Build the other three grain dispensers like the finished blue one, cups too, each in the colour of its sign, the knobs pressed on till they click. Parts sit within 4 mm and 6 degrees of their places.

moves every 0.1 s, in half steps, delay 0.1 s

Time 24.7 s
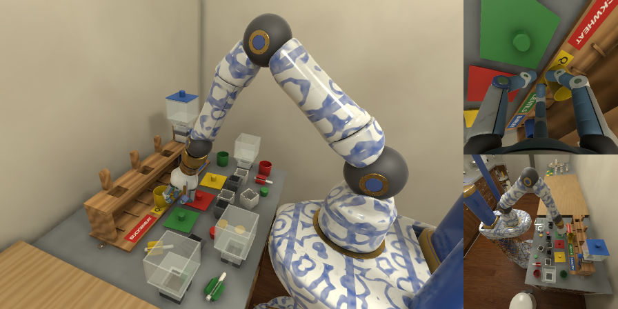C530 R460640405465593513413463532018t500484646i515509646m486508646e518510382

R467504513505500519500
R463500514503500513500
R459500516503500508500
R458500515
R464500513
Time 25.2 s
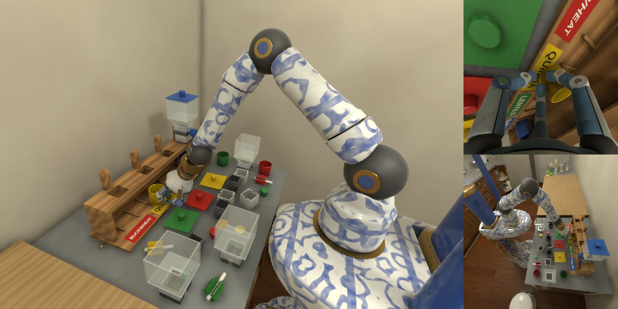C530 R451641408453587517419450530018t500484646i515509646m486508646e521516395

R472498509
R479498509
R485500507
R492500503
R496500501
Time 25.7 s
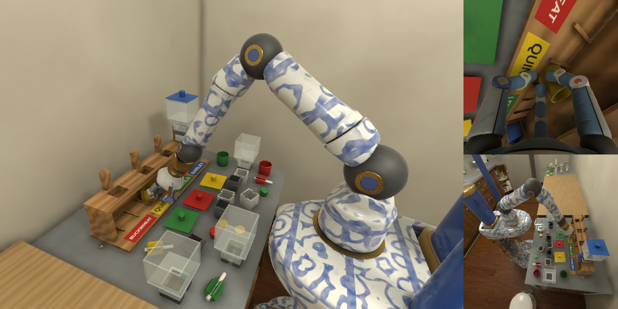C530 R444641411452586517419449530018t500484646i515509646m486508646e516518391

hold
hold
Rm500501500
R503498500i500500501
R512498496
R522496493
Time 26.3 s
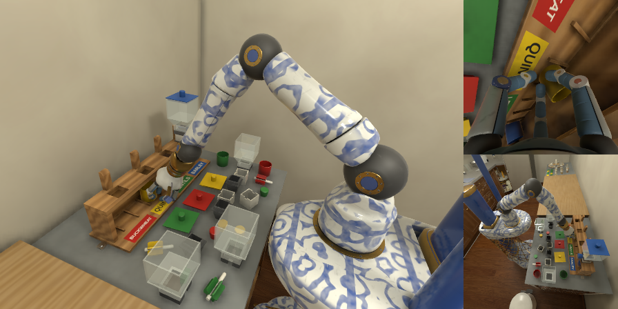C530 R444641411452586517419449530018t500483646i515509647m486508646e516518391

R537490489
R551488491497500500500
R559486515495504496500
R560486542492508493500
R559488566486514485500
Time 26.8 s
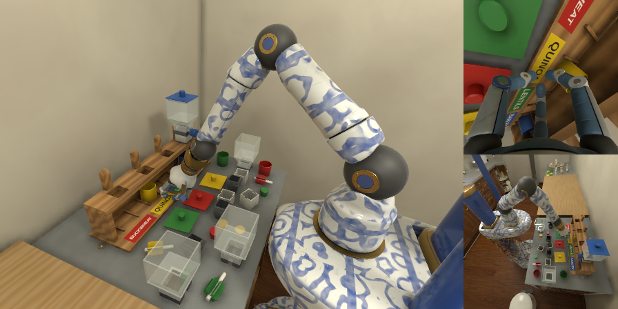C530 R457638412454587516419451533018t500483646i515509647m486508646e524513396

R556486586483520481500
R551484592481524479500
R551486595482526476500e462510467
R550486598483526475500e459526479
R550486598486526475500
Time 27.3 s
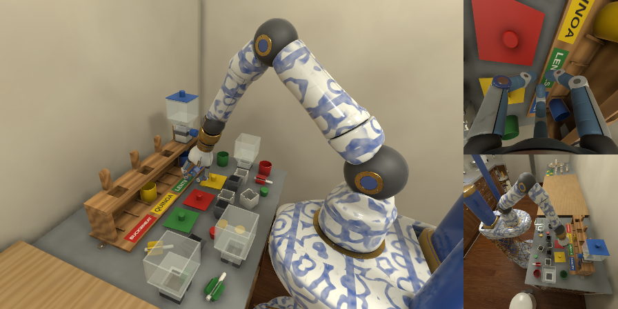C530 R472635435473596508421474556018t500483646i515509647m486508646e523511391

R550490598489526476500
R549490596489526476500
R548490595490522477500
R547492593494518482500
R542492584497512490500
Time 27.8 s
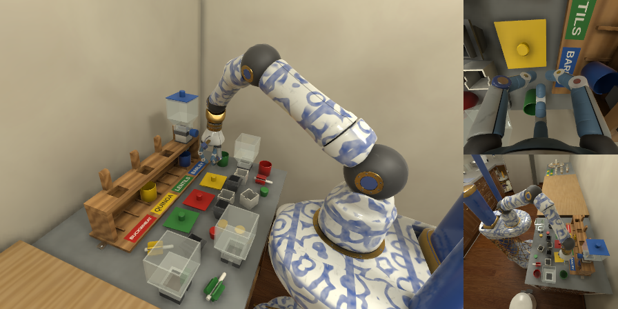C530 R487632462496600500433497574018t500483646i515509647m486508646e518524398

R537494570
R526496550502500499500
R516498531
R507500512
hold
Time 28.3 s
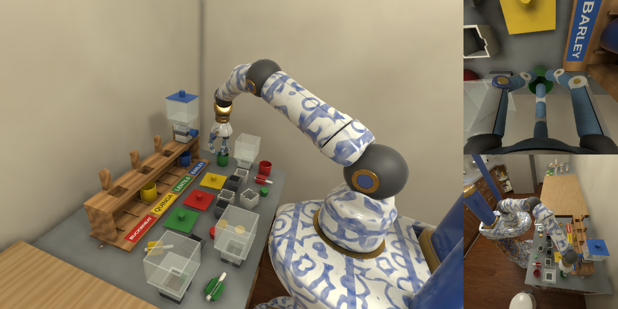C530 R495631476499600499436500577018t500483646i515509647m486508646e522533408

hold
hold
hold
R500510500
R497520500
R497526500
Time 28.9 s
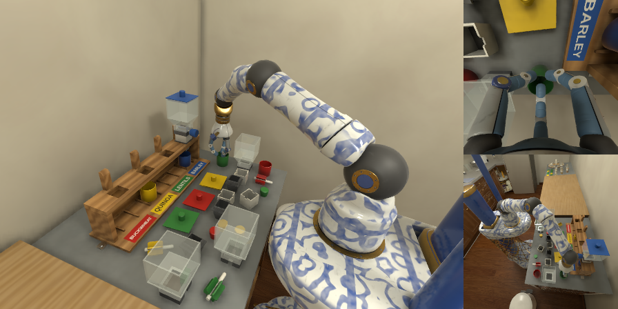C530 R495633476499600500436500577018t500483646i515509647m486508646e522534408

R500530500t500502500i497498499m502499500
R500524500t500505500i495497499m504498500
R500514500i495497500m504498500
R500506500t500505500i496498500m504498500
Rt500505500i496498500m504497500
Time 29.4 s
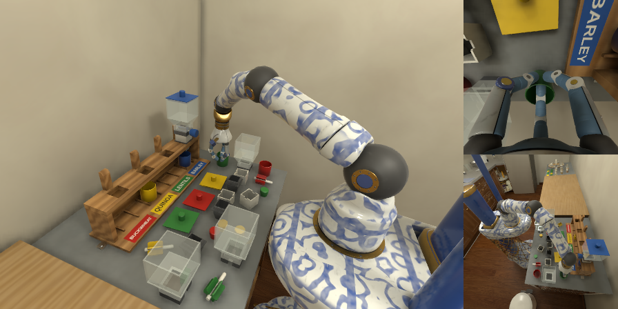C530 R494639476499600499436500577009t500488646i511506647m489507646e522538410

Rt500505500i495498500m504497500
Rt500499500i496498500m500499500
Rt500503499i497498498m504497498
R500498500t500509495i491495493m512493493
R502490499t500514492i484491488m518490488
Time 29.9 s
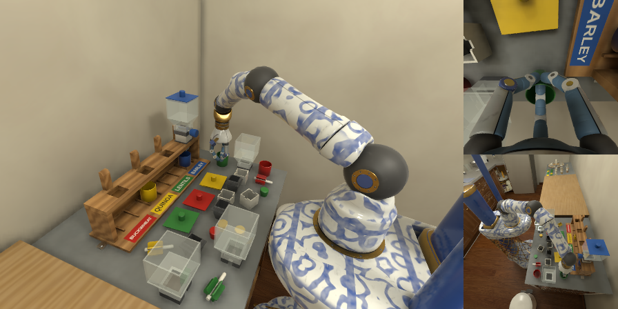C530 R494639476499600500436500577003t500491647i507504647m490505647e522538410

R500480497t500514491i482490487m520489486
R495472486
R485468471502496499500t500513493i483491489
R472474451502484499500
R460484432503474500500e476460453
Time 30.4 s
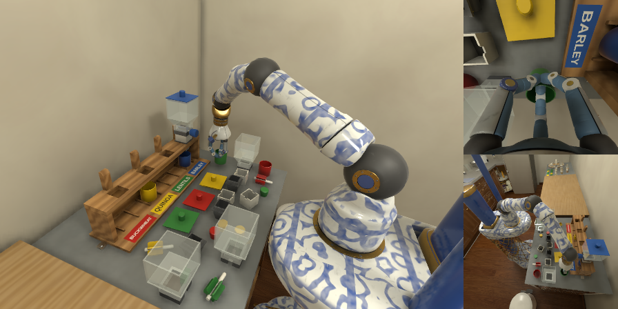C530 R492632472499600500434499575000t500493645i506503645m492505646e521532406

R449490424503468500500e472466448
R440494420502466499500e474474450
R436498420502464499500e476482453
R434502425503464500500e476490456
R434502427502468499500
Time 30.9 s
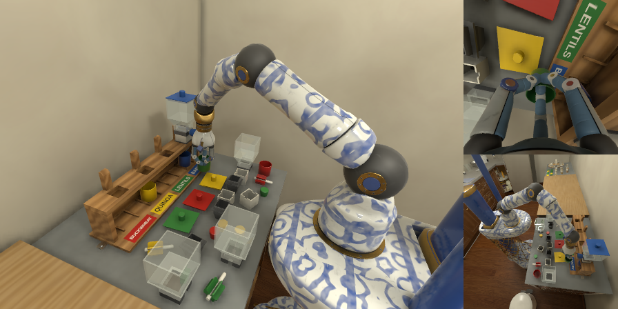C530 R476631451499600503413498550000t500493646i506503645m492505646e514524393

R436504430500474500500
R444508437500484500500
R453506445500494500500
R467504460
R480504477
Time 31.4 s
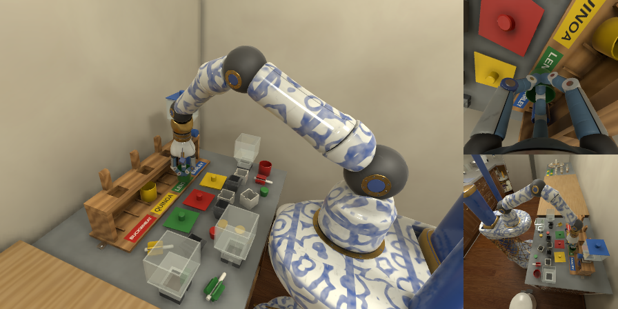C530 R461632433499600503406498535000t500493646i506503645m492505646e508524382

R493502491i483492489
hold
hold
hold
R500502500503500500500
R502506499507500499500
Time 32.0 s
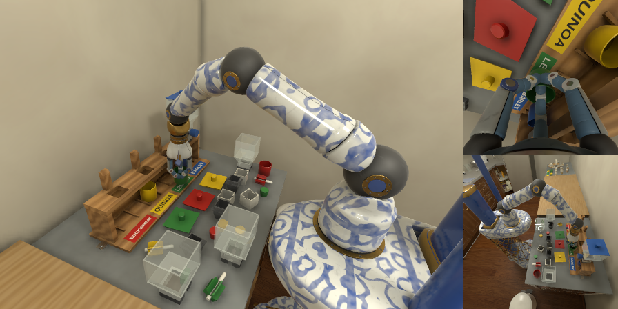C530 R459633431499600503406498535000t500493646i506503645m492505646e507524381

R502508499510500500500
R502508499
R502510499i483493489m520490486
R500510500
R500508500
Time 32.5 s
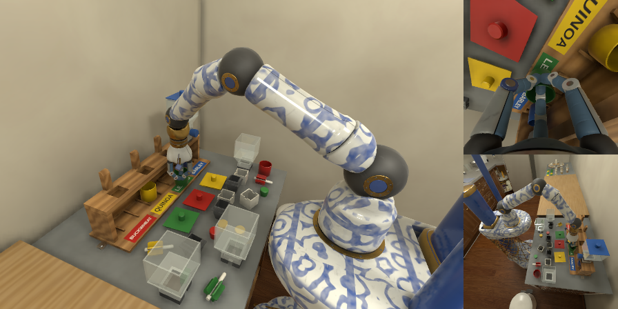C530 R459635431499600508406496535000t500493646i506503645m492505646e506525378

R499504498
R500502500
hold
hold
R500500500t500509495i488495493m515493491
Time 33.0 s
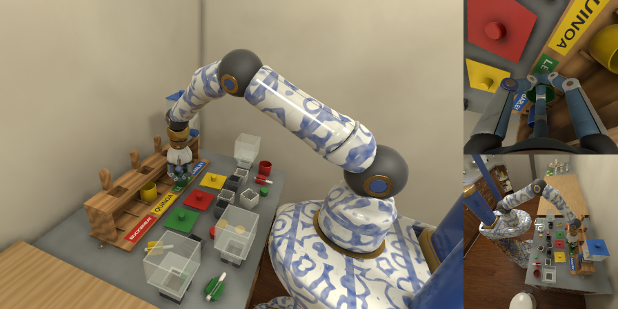C530 R459636431499600508406496535000t500493646i506504646m492505646e505525378

Rt500503499i496499499m504498498
R500500500t500499500i501500500m499500500
Rt500499500i501501500m499500500
Rt500498499i501501499m499501499
R500498500t500498499i502501499m499501499
R502484499t500493500i506503500m495503500
R507470499498500501500t500493501i506503501
R522468503493498510500i505503501m497501500
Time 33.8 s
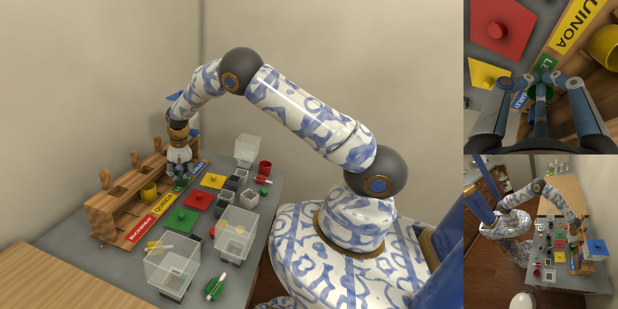C530 R460634431499600508406496535011t500487646i511506645m487508646e506524378

R538478506490498520500
R546500510498500527500t500499500
R545524509505500529500
R535540509509500531500
R523544510510500530500
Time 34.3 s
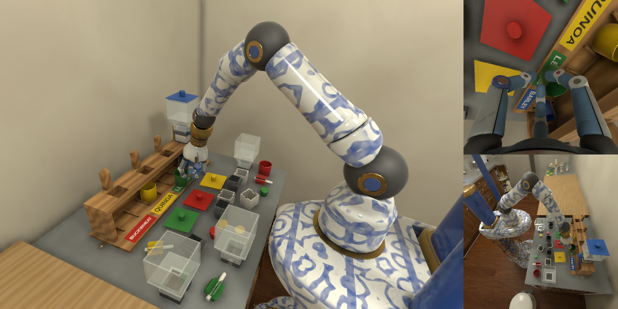C530 R469634433477597508409475534017t500484646i514508646m485508646e518512386

R508538507510500525500
R494528505507500522500
R481516507506500521500
R469506512506500518500
R463500514504500512500
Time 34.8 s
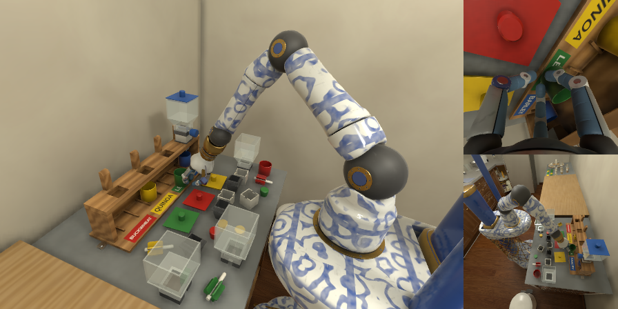C530 R468641435456589516417454531018t500483646i514508646m485508646e534516407

R458500515502500509500
R460500513
R464498513
R472500509
R478500507
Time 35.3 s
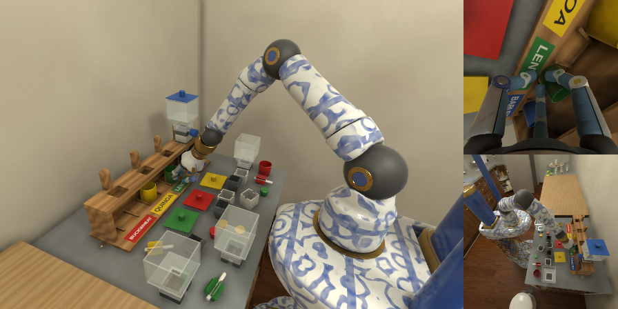C530 R457641439452586517419449530018t500483646i514508646m485508646e532521409

R486498505
R492498503
hold
hold
hold
R509498495
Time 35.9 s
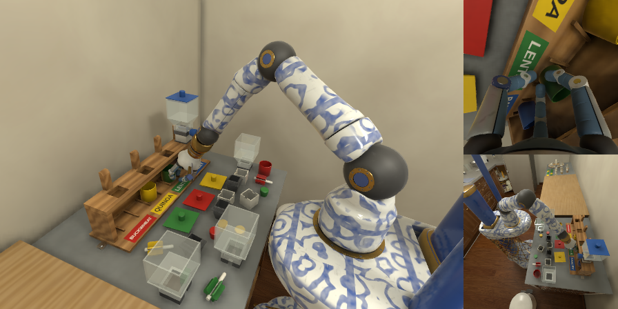C530 R454641440452586517419449530018t500483646i514508646m485508646e529522407

R523496490
R545490486
R562484482
R581478488499500498500
R596472494498500494500
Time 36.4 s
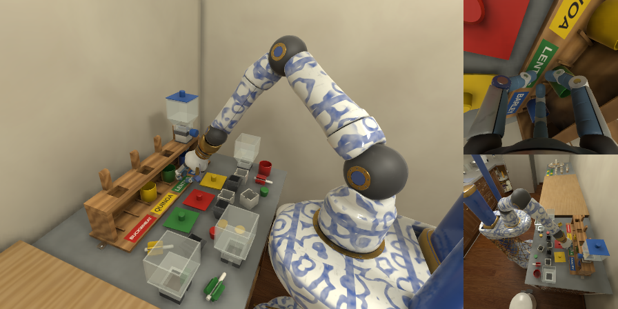C530 R463639437452586517420449531018t500483646i514508646m485508646e537518410

R601466500494502489500
R599464507491504485500
R599462510490506480500
R598460513488508479500e494444436
R599458517488508479500e489452440
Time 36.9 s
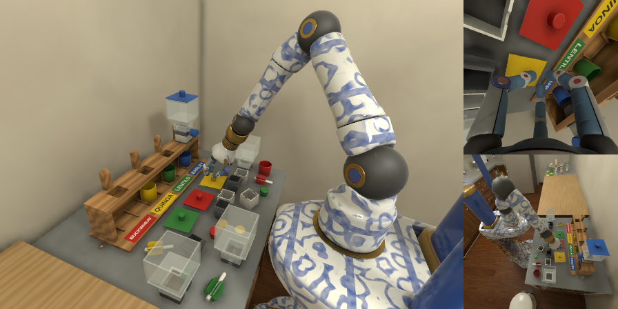C530 R491630437462591514416459535018t500483646i514508646m485508646e550503405

R597458521488506479500e494464449
R598464525490506477500
R599468530490508477500
R598478538490508477500
R594492546493508478500
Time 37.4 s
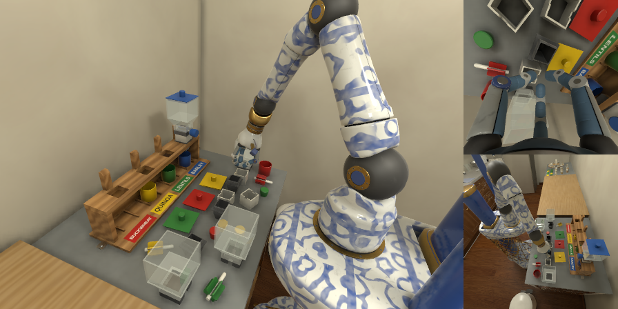C530 R518620443480598506413480544018t500483646i514508646m485508646e551494393

R586514555493508478500
R576530560493506481500
R560542558496504485500
R544544547498502491500
R526536530
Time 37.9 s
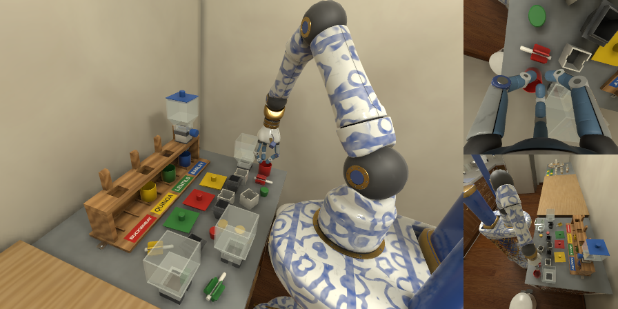C530 R541625457497600500413498550018t500483646i514508646m485508646e550502403

R513524517
R505512506502502499500
hold
hold
hold
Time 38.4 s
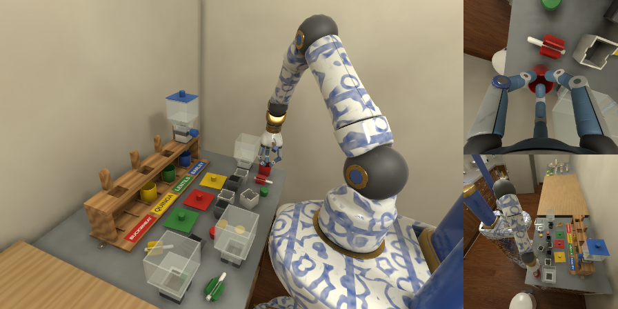C530 R545631461499600500414500551018t500483646i514508646m485508646e550507408

R500508500
R498518501502500499500
R498526501
R500530500t500502500i498499500m502499500
R500522500t500504500i496498500m504498500
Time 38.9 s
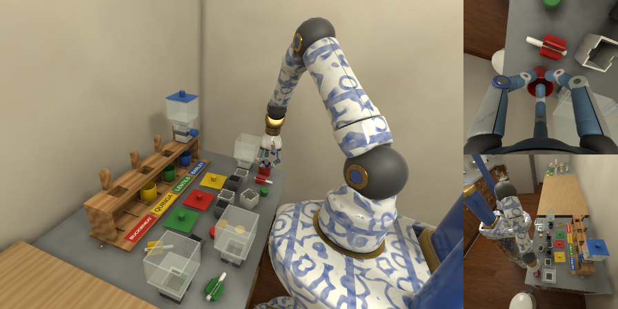C530 R545635461500600500414500551018t500483646i514508646m485508646e549509410

R500514500
Rt500504500i496498500m504498500
Rt500504500i496498500m504498500
Rt500504500i496498500m504498500
Rt500504500i496497500m504498500
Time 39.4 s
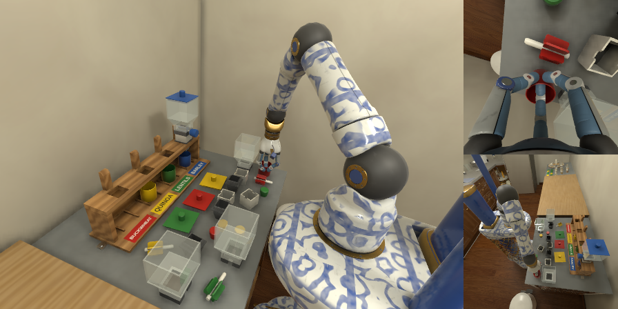C530 R545638462500600500414500551007t500489646i510506647m490506647e549511411

Rt500501500i499499499m502499499
Rt500505497i492496495m509495495
R500490500t500511493i486493490m515491489
R499476498t500514492i482491488m519489486
R498462491t500512493i484492489m518489487
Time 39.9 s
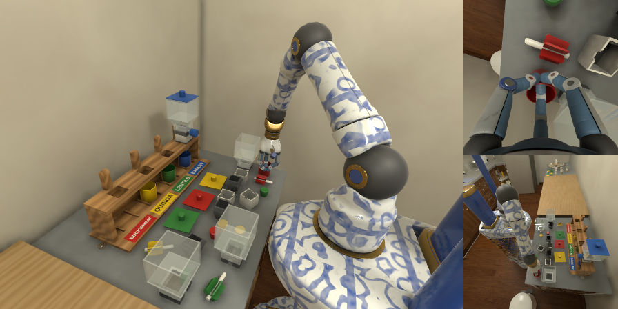C530 R545637462500600501414500551001t500492646i507503645m492505646e549511411

R495450481i484493490
R478444459
R461446437i484494490m517488487
R447458425
R436472423
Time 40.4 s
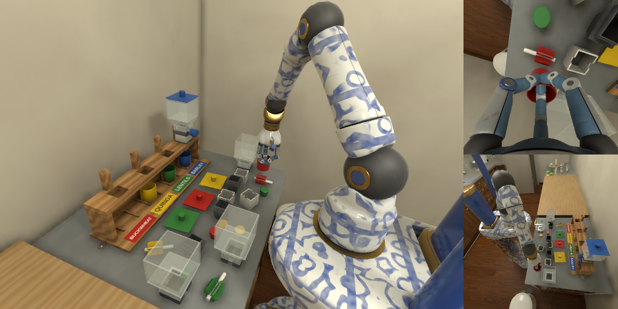C530 R540624453500600501414499551000t500493645i506502645m492505646e548500399

R425484426
R419490428
R415494432e462494454
R414498435e460500458
R414500438e462502461
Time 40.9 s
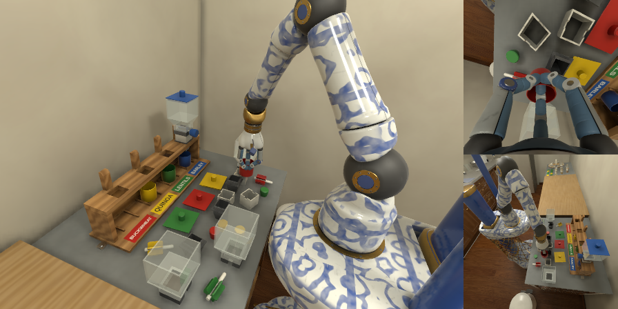C530 R519620432500600501414500551000t500493645i506503645m492505646e540494384

R412502439498498501500i484495490m517488487
R411504440500496503500
R411506440501494502500
R411506440501492502500
R411506440501490502500
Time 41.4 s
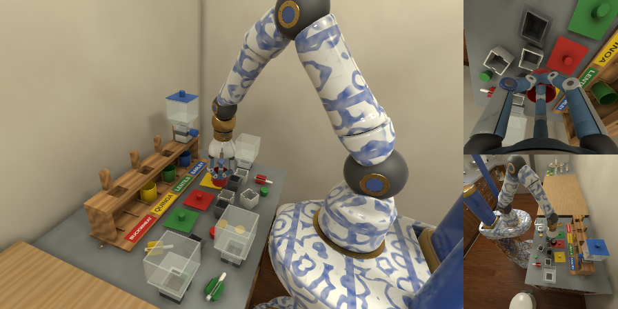C530 R495621415500600501412499548000t500493645i506503645m492505646e529496374

R411508440501490502500i484496491m517487487
R412508439501490502500
R412508439501490502500
R412510439501490502500
R414512438501492502500
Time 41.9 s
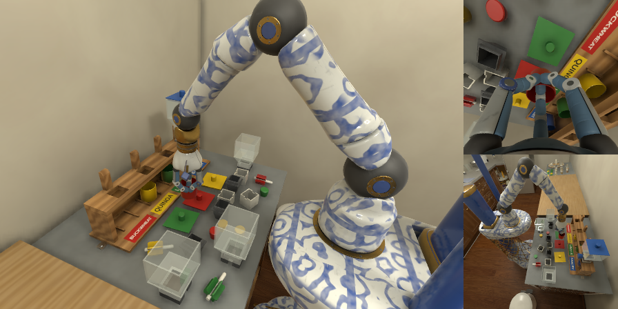C530 R470623399499600502408499540000t500493645i506503645m492504646e518502365

R415512436501492502500
R419514434501494502500
R423518433
R432522439i484497491m517487487
R445524449
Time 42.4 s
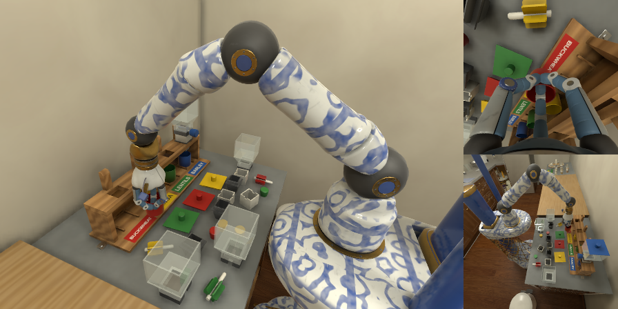C530 R446627381500600503406498535000t500493645i506503645m492504646e506514355

R467524467
R485520484
R495512494
hold
R500498500501500502500
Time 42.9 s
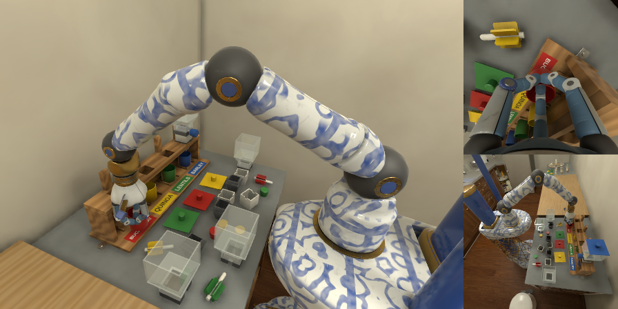C530 R438633372499600503406498535000t500493645i506503645m492504646e501522352

Ri484498491m517486486
R501500502
R501504502503500500500
R501508502506498498500
R501510502
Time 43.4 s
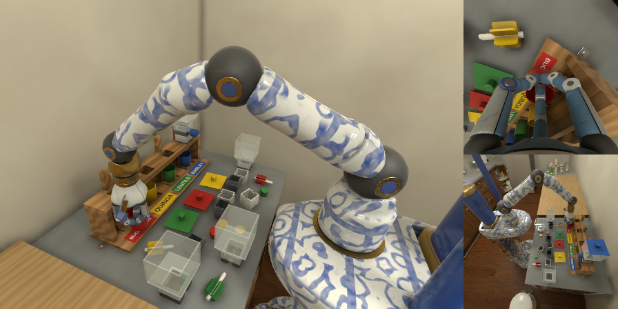C530 R438633373498600505406497535000t500493645i506503645m492504646e501522351

R501510502
R501508502
R500508500
hold
R500502500
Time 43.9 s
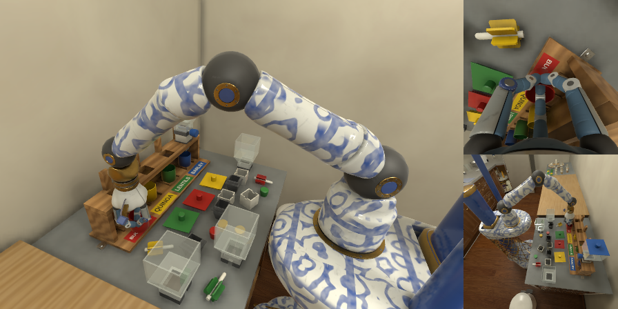C530 R438636373499600507406497534000t500493645i506503645m492504646e500523350

Rt499512493i485498492
hold
Rt499510494i488497494m516489489
R500500500t500504498i495499498m507495496
Rt500499500i501500500m499500500
R500500500t500499500i501501500m499500500
Rt500498500i501501500m499500500
Rt500498500i501501500m499501500
R500498500t500495500i504503500m497502499
R503486500t500494500i506504500m496503499
